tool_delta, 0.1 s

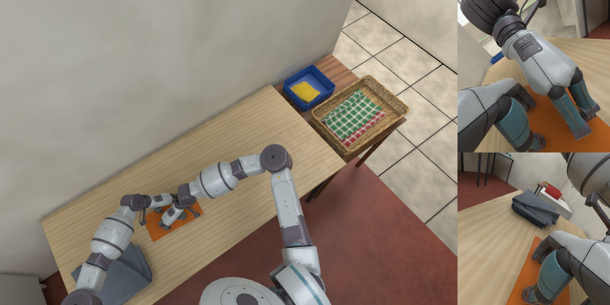R -331 1479 315, 1 100 -1, -87 0 -49, 68, tips 21 14 154, 30 102 155, 6 102 155. L -378 1479 396, -1 100 0, -87 -1 -49, 68, tips 21 -14 154, 30 -102 155, 6 -102 154. Base. Camera 1500, -3 90 43, 100 4 0

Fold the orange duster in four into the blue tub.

R500499503501500500501t500500500i500500500m500500500 L499501501500500500499t500500500i500500500m500500500 B500500500
